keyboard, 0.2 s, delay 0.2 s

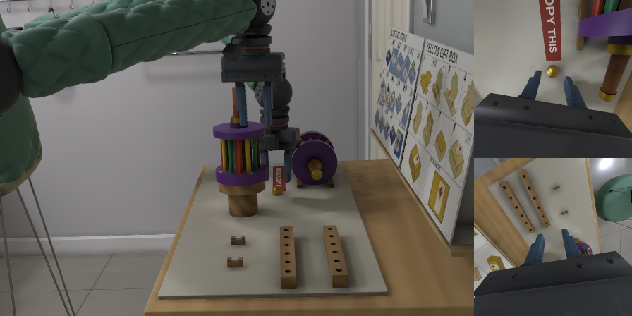R 22 238 1180, 0 100 0, -97 0 22, 35. L 75 454 1522, 0 100 0, 93 0 -36, 45. Camera 509, -1 26 97, 100 5 0

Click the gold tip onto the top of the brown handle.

R> d8 f1 s21 L> w1
